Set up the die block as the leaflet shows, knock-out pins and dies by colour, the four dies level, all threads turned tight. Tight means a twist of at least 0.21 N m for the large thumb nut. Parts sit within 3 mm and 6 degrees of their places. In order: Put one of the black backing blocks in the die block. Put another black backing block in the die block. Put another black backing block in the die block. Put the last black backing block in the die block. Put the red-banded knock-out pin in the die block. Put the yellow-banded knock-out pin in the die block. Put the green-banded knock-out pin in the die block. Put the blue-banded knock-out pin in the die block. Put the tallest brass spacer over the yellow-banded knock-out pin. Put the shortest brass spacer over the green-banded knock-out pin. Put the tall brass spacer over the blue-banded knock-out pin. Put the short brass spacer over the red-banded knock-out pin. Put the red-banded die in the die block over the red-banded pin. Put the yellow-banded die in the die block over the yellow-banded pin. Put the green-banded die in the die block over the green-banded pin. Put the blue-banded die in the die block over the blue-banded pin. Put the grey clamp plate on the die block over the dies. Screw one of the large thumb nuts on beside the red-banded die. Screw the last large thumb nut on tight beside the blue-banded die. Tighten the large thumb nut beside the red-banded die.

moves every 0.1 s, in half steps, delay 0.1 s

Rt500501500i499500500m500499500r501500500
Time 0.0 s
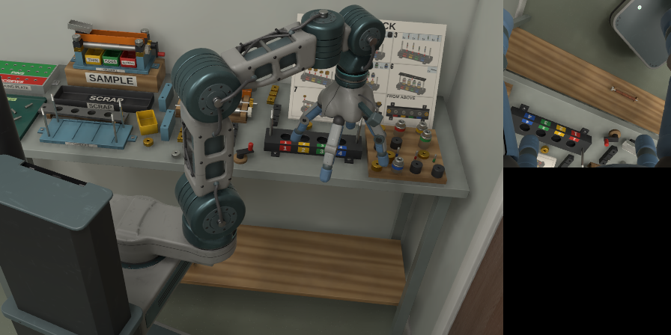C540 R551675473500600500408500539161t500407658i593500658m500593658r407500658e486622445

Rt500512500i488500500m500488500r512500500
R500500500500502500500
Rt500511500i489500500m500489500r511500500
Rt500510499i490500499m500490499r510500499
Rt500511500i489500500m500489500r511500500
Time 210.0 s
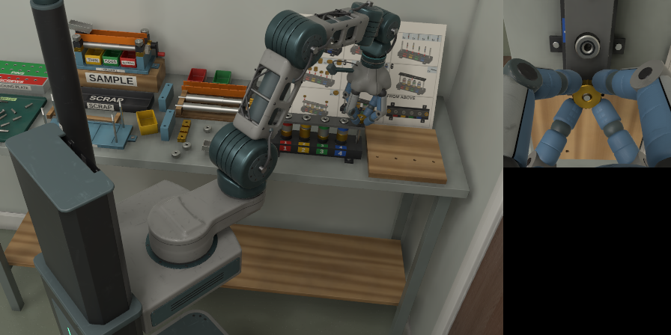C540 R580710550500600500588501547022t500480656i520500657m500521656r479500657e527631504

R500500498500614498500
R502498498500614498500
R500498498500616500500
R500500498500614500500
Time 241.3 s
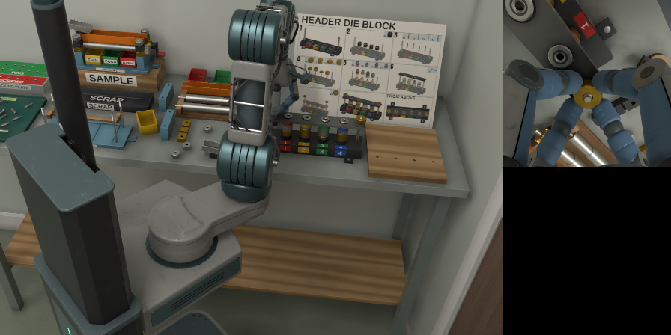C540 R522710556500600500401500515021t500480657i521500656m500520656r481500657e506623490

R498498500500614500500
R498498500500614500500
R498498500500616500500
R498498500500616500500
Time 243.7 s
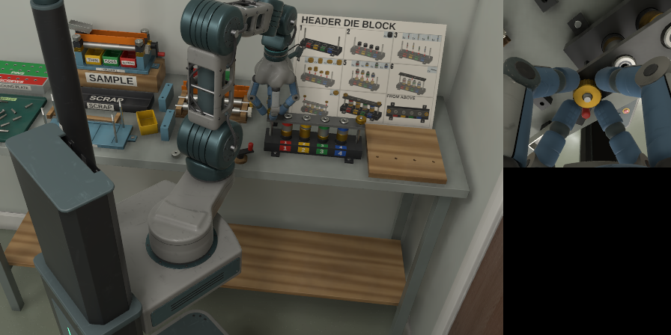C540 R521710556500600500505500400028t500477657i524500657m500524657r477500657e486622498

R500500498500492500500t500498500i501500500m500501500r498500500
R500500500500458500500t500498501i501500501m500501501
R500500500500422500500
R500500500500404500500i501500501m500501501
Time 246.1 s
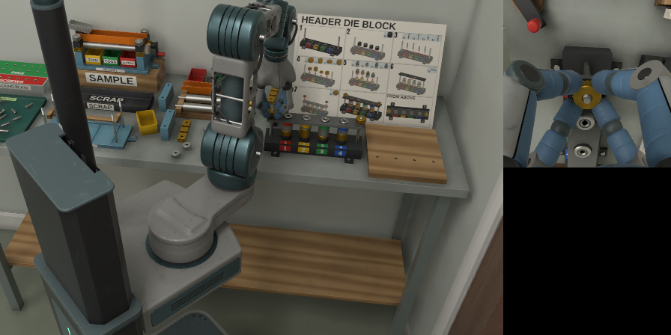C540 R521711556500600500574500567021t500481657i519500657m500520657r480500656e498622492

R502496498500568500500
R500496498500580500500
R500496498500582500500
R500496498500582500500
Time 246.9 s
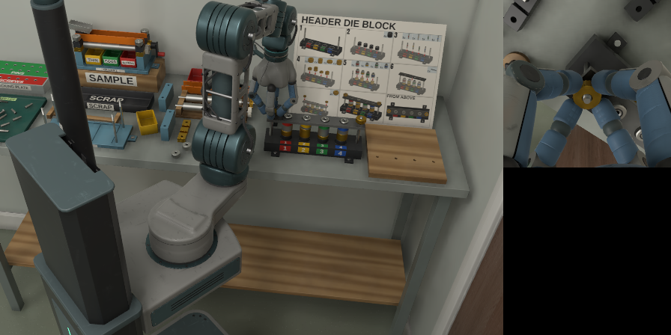C540 R522711556500600500595500468021t500481657i519500657m500520657r480500656e492622494

R500496498500578500500
R500496498500560500500
R500496498500542500500
R500496498500532500500
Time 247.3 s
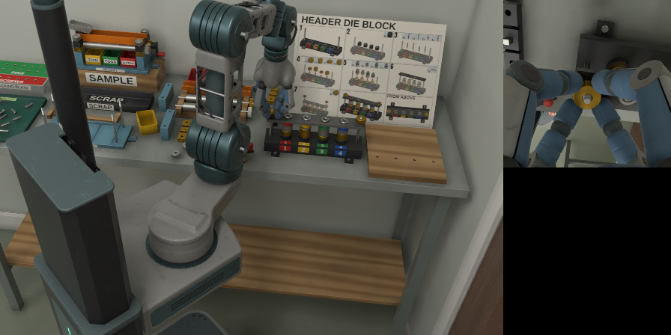C540 R522711556500600500569500428021t500481657i519500657m500520657r480500656e490622496

R500500498500488500500
hold
hold
hold
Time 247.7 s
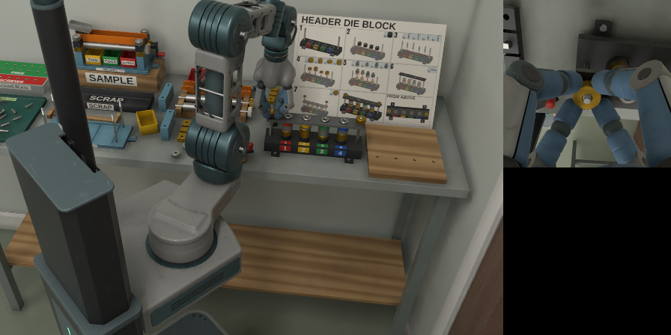C540 R522711556500600500571500429021t500481657i519500657m500520657r480500656e490622496

hold
R500498498500518500500
R500498498500532500500
R500498498500524500500
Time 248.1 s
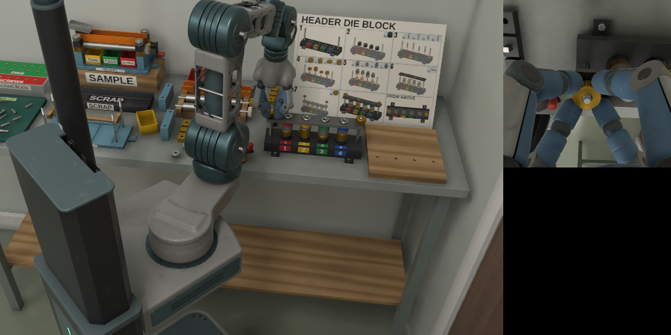C540 R522711556500600500562500422021t500481657i519500657m500520657r480500656e489622496

hold
hold
R500498498500504500500t500516492i476500486m500475486r523500487
R500498498500506500500t500505497i492500496m500491496r508500496
Rt500499500i501500500m500501500r499500500
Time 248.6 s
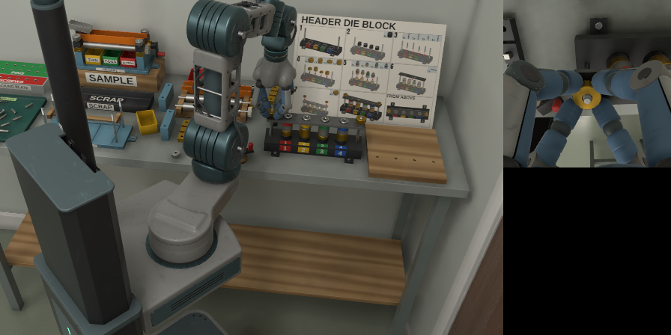C540 R522711556500600500560500420021t500481657i520500657m500520657r480500656e489622496

Rt500497500i503500500m500503500r497500500
R500500500t500496500i504500500m500505500r495500500
Rt500494499i506500499m500506499r493500500
Rt500495500i505500500m500505500r495500501
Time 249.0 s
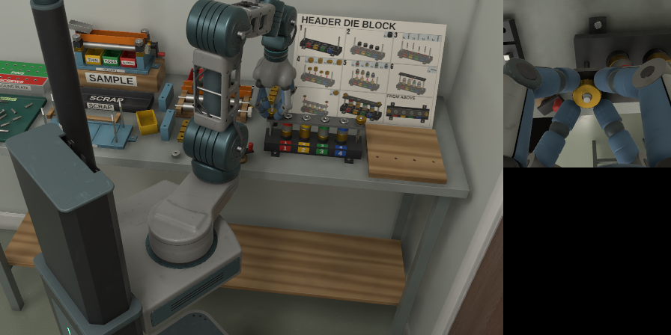C540 R522711556500600500558500419029t500476657i524500657m500524658r476500657e489622496

Ri503500500m500503500r498500501
Rt500499501
R498500502
hold
hold
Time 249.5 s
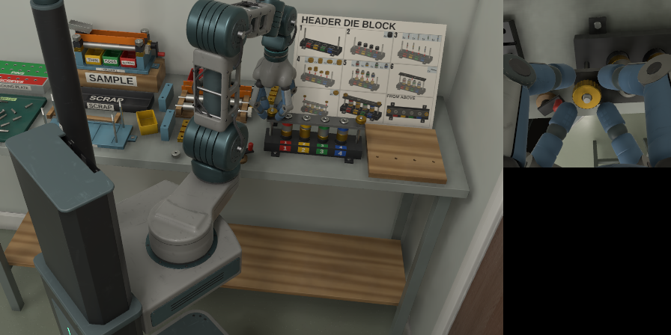C540 R521711557500600500558500418037t500472658i527500657m500528657r472500658e489622496

hold
R497474492500498500500t500494500i506500500m500506500r494500500
R489446481t500482500i518500500m500518500r482500500
R479428464t500479500i522500500m500521500r479500500
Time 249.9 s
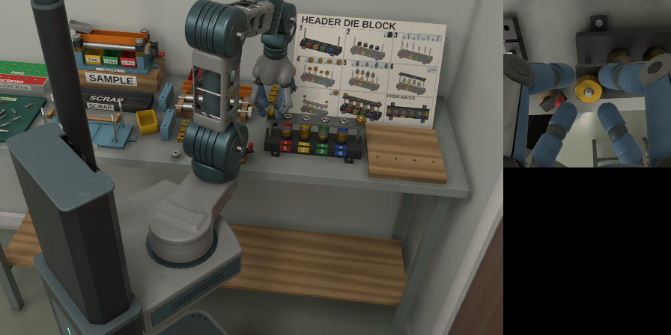C540 R520705555501600500559500419048t500466658i532500657m500533658r467500658e487622493

R470424450i517500500
R464426439
R462434437
R468450448
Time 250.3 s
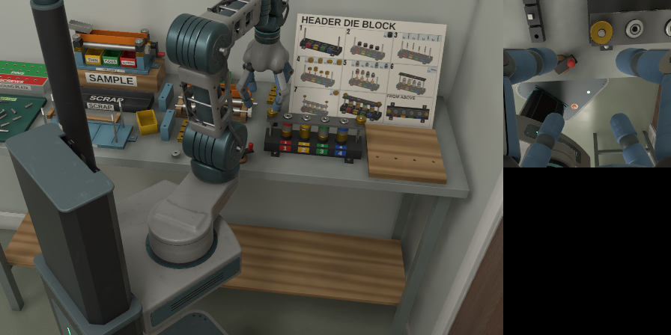C540 R513689543501600501559500419080t500450658i549500657m500549658r451500658e479624478

R477466460
R488482477
hold
hold
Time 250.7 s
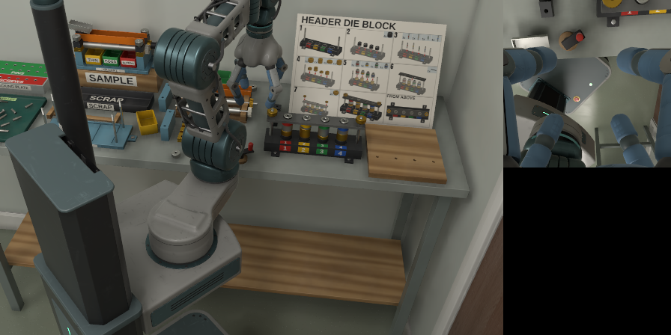C540 R510685537501600501559500419080t500450658i549500657m500549658r451500658e476626473

hold
hold
hold
hold
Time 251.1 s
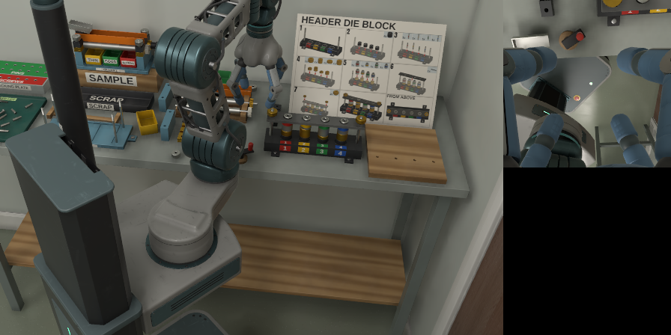C540 R510685537500600500559500419080t500450658i549500657m500549658r451500658e476626473

hold
hold
hold
hold
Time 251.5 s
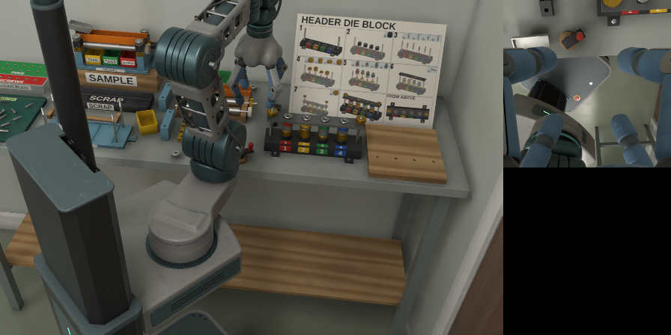C540 R510685537500600500559500419080t500450658i549500657m500549658r451500658e476626474

hold
hold
hold
hold
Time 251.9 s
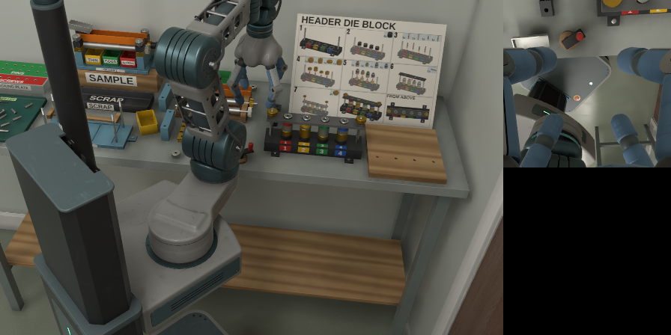C540 R510685537500600500559500419080t500450658i549500657m500549658r451500658e476626474

done
